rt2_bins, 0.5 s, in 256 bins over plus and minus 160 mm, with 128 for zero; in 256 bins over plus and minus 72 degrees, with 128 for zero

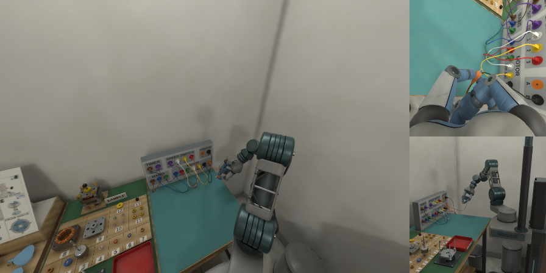R 508 -192 163, 29 57 -77, 89 -45 0, 7, tips 0 -17 157, -23 0 94, 0 9 157, 17 0 122. Base. Camera 22 126 762, 79 -35 -51, -41 -91 0

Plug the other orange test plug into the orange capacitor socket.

0 162 136 149 133 125 72 255 128 128 128 128 128 128 128 128 128 128 128 128 128 128 128
